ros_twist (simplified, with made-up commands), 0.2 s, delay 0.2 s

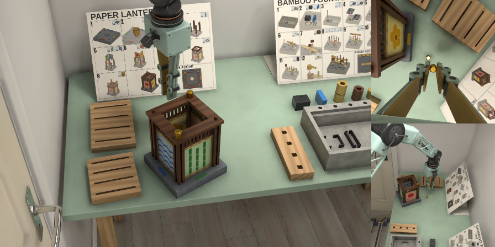R 651 -579 150, 0 -1 -100, 43 -90 1, 18. Base. Camera 774 563 1019, -11 -74 -66, -99 16 -1

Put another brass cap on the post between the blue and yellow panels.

twist: {linear: {x: 0.061, y: 0.158, z: 0.158}, angular: {x: 0.00, y: 0.00, z: 0.00}}
gripper: {position: 0.001}
cmd_vel: {linear: {x: 0.000, y: 0.000}, angular: {z: 0.00}}
